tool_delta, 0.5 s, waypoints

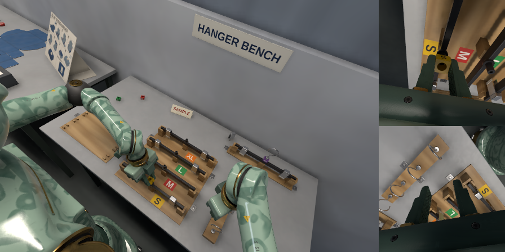R 167 540 136, 0 100 0, -89 0 -46, 36. L -63 652 263, 27 95 -17, 54 0 84, 21. Base. Camera 751, 11 76 64, 99 -14 0

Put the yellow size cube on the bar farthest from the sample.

R500500500 L494499505500512500479 B500500500
